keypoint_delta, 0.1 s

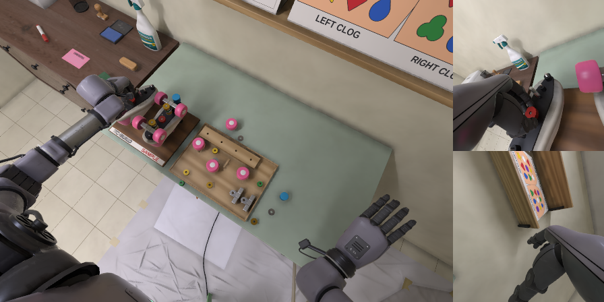R 368 570 44, 82 44 37, 18 -80 57, 96, tips 15 -12 123, 26 105 124, 5 106 125, -16 106 122, -40 102 103. L -370 731 500, 0 100 0, 6 0 -100, 18, tips 15 -29 124, 22 -63 125, 5 -61 125, -12 -43 56, -28 -40 51. Base. Head 33 69. Camera 869, 0 93 36, 100 0 0

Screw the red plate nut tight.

R500500500m500500500r500500500 L500499500500501515501501485t502479493i499512496m500510495r500500500l500501501 B500500500 E499500
